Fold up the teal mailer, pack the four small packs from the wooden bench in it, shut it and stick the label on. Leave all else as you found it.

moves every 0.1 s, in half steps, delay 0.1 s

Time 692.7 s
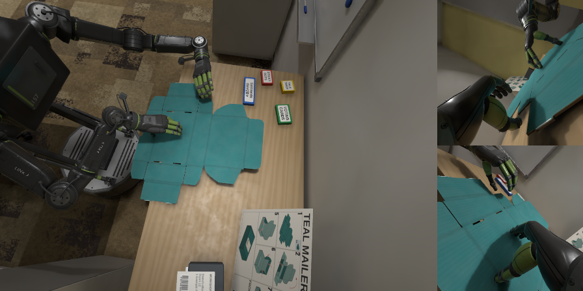C568 R450717352531595496593471522096t515490624i521603625m504603625r488603622l472602603e375698284 L492708391538556427527569567061t515491624i521415625m504416625r488415622l473413609e410699451

R492498500496500474500t500501500e481516488
R496500499499500488500
hold
hold
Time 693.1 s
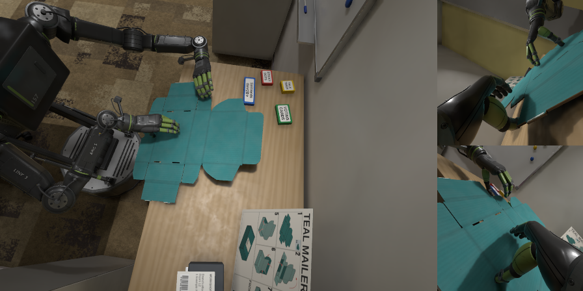C568 R450717352542591494589460522096t515490623i521603625m504603625r488603622l472602603e373700282 L492708391537557427527569567061t515491624i521415625m504416625r488415622l473413609e410699451

Rt500502500 L497498497
L491498479
R500498498500500502500t500503500 L485500460
R503500497501500514500t501505501 L486500454502500498500
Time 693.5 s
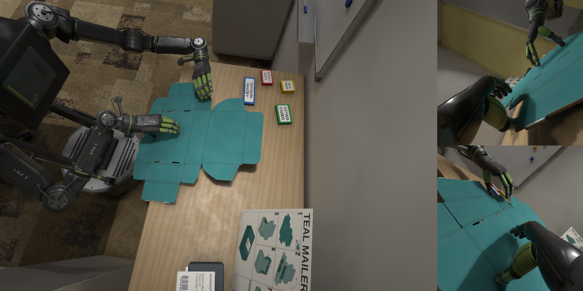C568 R450717352541591494589461522096t515491623i521603625m504603625r488603622l472602603e373700282 L491708388537557427527569567061t515491624i521415625m504416625r488415622l473413609e410700450

R507500496504500528500 L489500457t500499500i500501500r500502500l500503500
R512502497507500541500 L493502469504502499500t500492500i500505500m500502500
R512504497507500550500 L496502482508504498500t500499500m500505500r500504500l500504500
R510506498506500544500 L500500492511504495500t500492500m500502500r500505500l500504500
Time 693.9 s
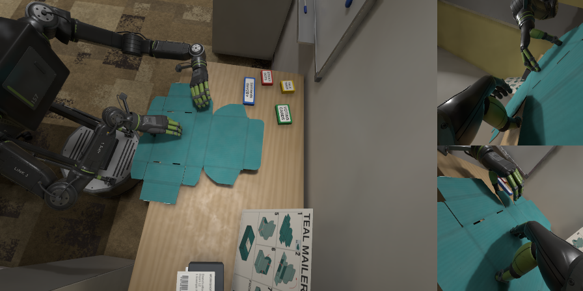C568 R451718352512599498597488521094t515493623i521603625m504603625r488603622l472602603e380694286 L489709380537559428529566569055t515488624i521419625m504418625r488417622l473416609e409701447

R506510499506500536500 L500500492515506493500t501485499i500506500m500503500
R500516500505500523500 L500498490519508492500t501476496i500510499m500504499
R498524498503500512500t500499501 L499496488519508494500t501481496i500508499
R496530499500500510500t500497500 L500492480520500500500t501489497
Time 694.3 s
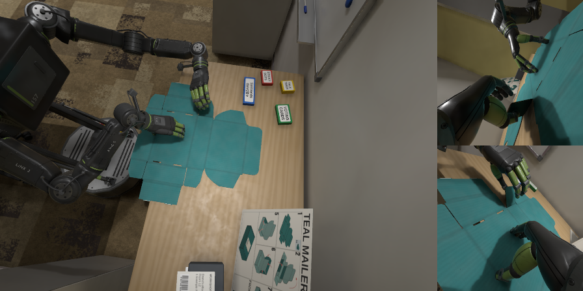C568 R452717352497600502598503521093t516494624i521603625m503602624r488603622l472602603e383691289 L489710378537566434536555575030t516470622i521428624m504422625r488421622l473419609e412697446

R496534499t499497500m502501503 L500486473524492505500t499510502i500499501m500504501r500505500l500506500
R494534499499500513500 L501480467526488507500
Rt500499500 L502478461526486508500i500501501m500504501r500505500l500506500
Rm502503503 L501486457525486511500t500502501i500499500m499500500r500506500l500505500e516468490
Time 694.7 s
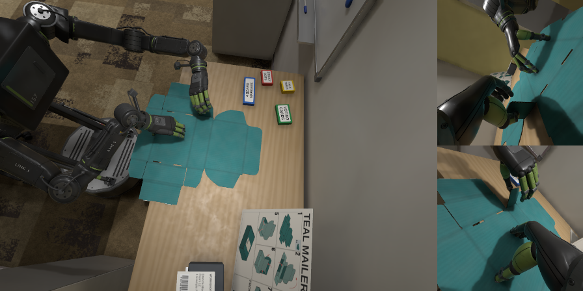C568 R452717352497600502598503520096t515491624i521603625m503602624r488603622l472602603e383691289 L489707373538577449529543586037t515479624i521427625m504426625r488425622l473425609e414694446

Rm502503503 L501496457525488511500t500493499i500502499m500501499
L500506455525490511500t501483497i500506499m500503499
Rm503504503 L500514453525490513500t501482496i500508499
Rm503504503 L500514461521492512500t501487497
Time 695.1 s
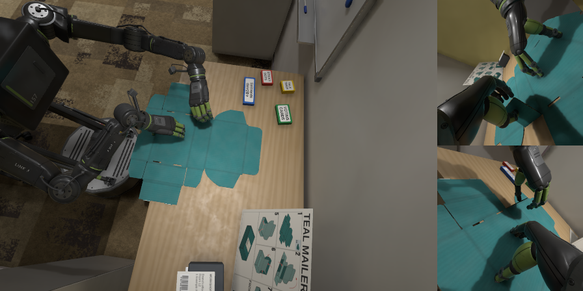C568 R452717352498600502598502520096t515491624i521603625m503601624r488603622l472602603e383691289 L489708363533590471516525596022t516468622i521433624m504429625r488431622l473429609e419685438

R494536499 L500512471514494507500t499500500i500499500m500499500
L501508485507496503500i500499500m500502500r500505500l500504500
Rm502505503 L502502502502498502500l500505500
L509498523509500504500t500500501i500502500
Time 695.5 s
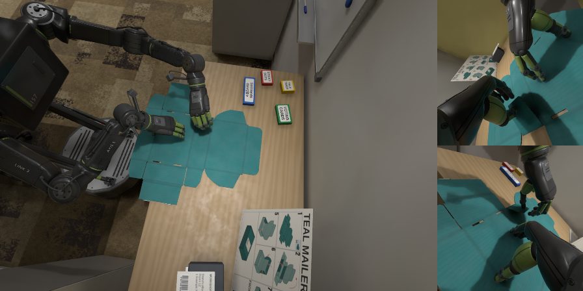C568 R452717352498600502598502520096t515491624i521603625m504601625r488603622l472602603e383691289 L489710359531592478512519597020t515467622i521434624m504430625r488433622l473431609e420683434

L515496540518500506500t501498500m500501500
R494538499499498515500m503506502 L517494549525500509500t501500500i500501500
L518494553527500510500t500499500i500501500m500502500r500501500l500501500
L512496534516500507500t500499500i500501500
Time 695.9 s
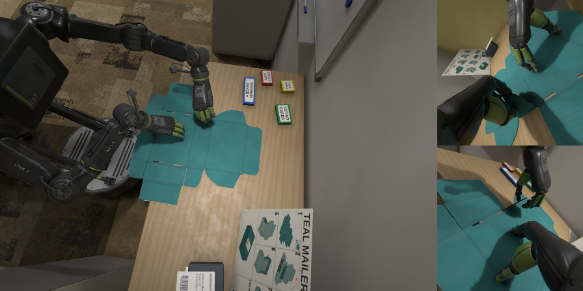C568 R452717352499600502598501520096t515491624i521603625m504602626r488603622l472602603e383691289 L491708371525597494511503599018t516467622i521436624m504432625r488436622l473434609e422675432

Rm503507501 L507498513t500497500i500502500r500501500l500501500
Lt500502502i500501501m500503501r500505500l500504500
L502500500t499502502i500501501m500504501l500505500
Lt499500502i500502501r500505500
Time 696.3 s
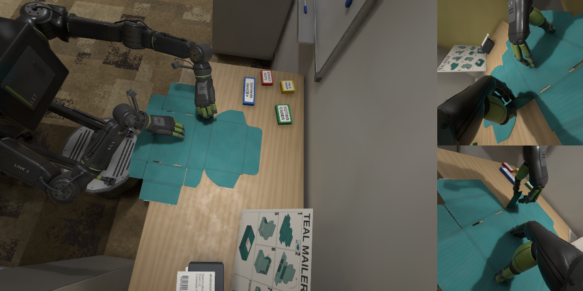C568 R452717352499600502598501520096t515491624i521603625m504602626r488603622l472602603e383691289 L492708372524597496511501599016t515467624i521437625m504435625r488440622l472438609e422674432

Rm502507500 Lt500497500i500504500m500505500r500505500l500505500
R496538501 Lt500495500i500505500m500506500r500505500l500505500
Rm502508500 Lt500494500i500505500m500506500r500506500l500505500
Lt500495500i500505500m500506500l500505500
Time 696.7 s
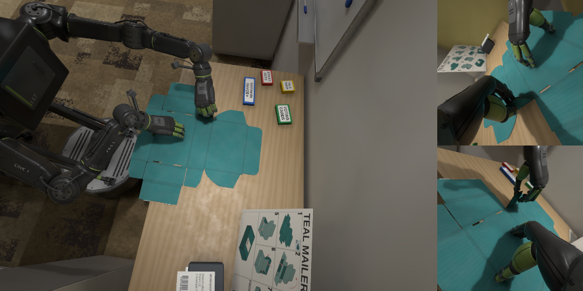C568 R452717352498600502598501520096t515491624i521603625m504602625r488603622l472602603e383692289 L492708372524597496511501599008t515464625i521441625m504441626r488445622l472443609e422674432

Lt500494500i500505500m500506500
Lt500496500i500505500m500506500
Lt501493498i500503499m500502499r500502500l500502500
Rm503508501 Lt502482493i499507497m500504497
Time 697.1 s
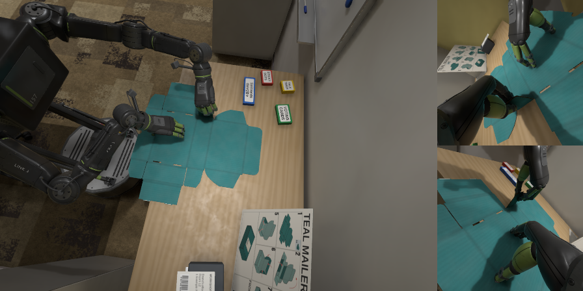C568 R452717352498600502598501520096t515491624i521603625m504602625r488603622l472602603e383692289 L492708372524597496511501599000t515461626i521446626m504446627r488449622l472447609e422674432

Lt503472486i499511494m501506495
Lt504472486i499514493m501508495
Li499516493m501511495r500502499l500501500
Rm503509501 Lt503474488
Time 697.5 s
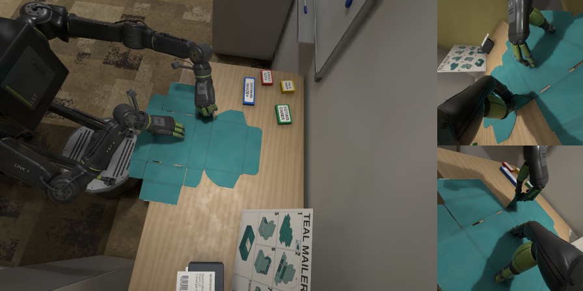C568 R452717352498600502598501520096t515491624i521603625m504602625r488603622l472602603e383692289 L492708372524597496511501599000t515457624i521445625m505444626r488450622l472448609e422674432

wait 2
Rm502509501
hold
L504502501
Rm502510501 L508504500
L508504500
hold
